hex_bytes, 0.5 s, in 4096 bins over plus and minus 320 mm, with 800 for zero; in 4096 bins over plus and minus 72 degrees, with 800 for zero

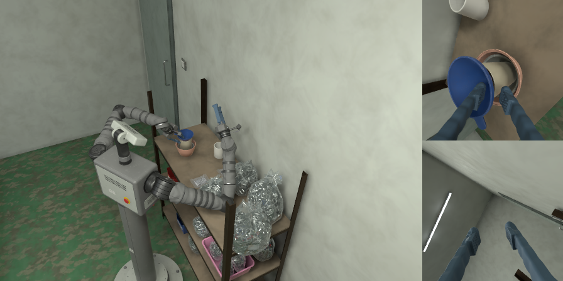R 50 1068 1686, -27 -57 77, 35 69 63, 46. L -196 1375 1770, 39 82 42, -58 58 -57, 26. Camera 2480, 1 62 79, 100 -1 0

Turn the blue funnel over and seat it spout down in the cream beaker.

800800800800800800A017BB80969A800800800CA4
